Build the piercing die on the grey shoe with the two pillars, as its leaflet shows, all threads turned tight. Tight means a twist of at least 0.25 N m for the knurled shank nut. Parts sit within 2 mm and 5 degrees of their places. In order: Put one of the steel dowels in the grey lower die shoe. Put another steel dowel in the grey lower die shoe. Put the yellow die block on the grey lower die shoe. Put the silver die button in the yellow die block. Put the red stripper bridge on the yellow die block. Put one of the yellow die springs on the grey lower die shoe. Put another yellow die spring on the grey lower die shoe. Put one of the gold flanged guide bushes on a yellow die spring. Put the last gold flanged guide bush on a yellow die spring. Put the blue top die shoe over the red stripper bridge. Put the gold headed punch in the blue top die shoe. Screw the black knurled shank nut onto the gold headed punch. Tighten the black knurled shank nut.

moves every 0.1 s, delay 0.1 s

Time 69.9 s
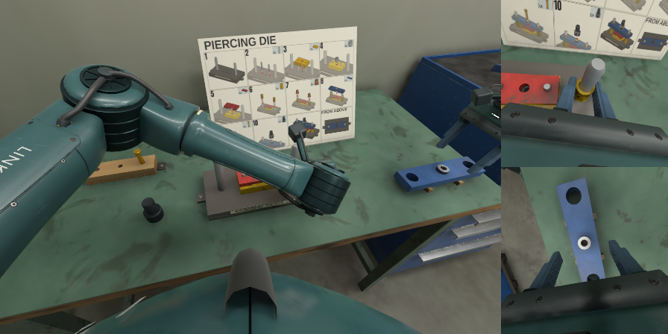C548 R622596343475597495478499598078e624532272 L526602341498561579600500503027e458542310 E500547

hold
L500501500500500500515
L500498500
L501487501
Re500500501 L500474501500501500512e495482501
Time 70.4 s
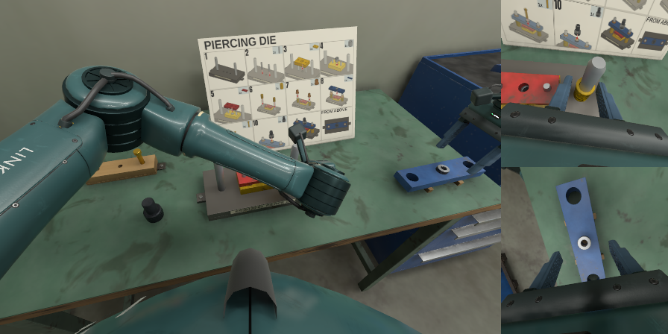C548 R622596342475597495478499598078e624532272 L526600342498561579600500503042e458541310 E500547

L499462503500503500500e490475501
L497454507500503500500e486470500
L491455512500504500500
L485459517500504500500
L475469521500504500500
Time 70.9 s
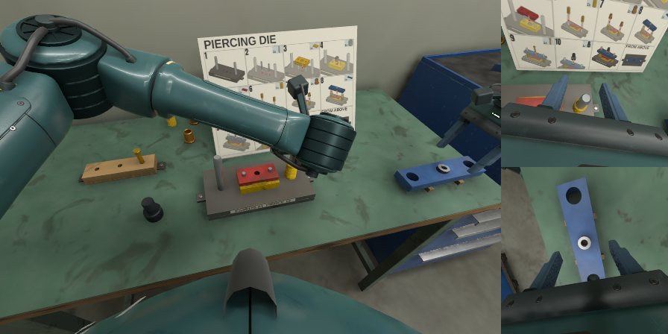C548 R622596342475597495478499598078e623532272 L524581345502561579600500497052e452529310 E500547

L466480523500504500500
L457490525501504500500
L453496524501504500500
L452502523500504500500e448498489
L451505523500503500500
